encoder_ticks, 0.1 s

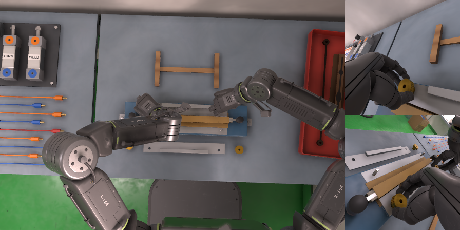R joints 99 35 -104 98 127 -59 -61, 456 -44 68, 1 -2 -100, -36 93 -2, 20, tips 11 24 104, 20 56 105, 5 58 105, -8 33 50, -18 33 45. L joints 133 27 -142 127 77 -71 138, 455 187 68, 0 0 -100, -70 -72 0, 19, tips 13 -24 104, 21 -55 105, 3 -55 104, -8 -34 51, -18 -33 46. Torso joints 600. Base. Camera 300 108 1240, 11 1 -99, 3 -100 0
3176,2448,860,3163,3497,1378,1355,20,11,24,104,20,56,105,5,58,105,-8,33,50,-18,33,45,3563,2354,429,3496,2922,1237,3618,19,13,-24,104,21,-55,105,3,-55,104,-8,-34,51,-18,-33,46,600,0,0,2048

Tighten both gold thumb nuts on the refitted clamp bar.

3322,2489,691,3330,3303,1664,1871,6,14,37,100,19,50,103,5,51,103,-8,33,48,-18,34,44,3557,2550,434,3575,2694,1356,3279,5,15,-43,98,19,-47,103,5,-48,102,-8,-34,50,-18,-33,44,599,0,0,2048
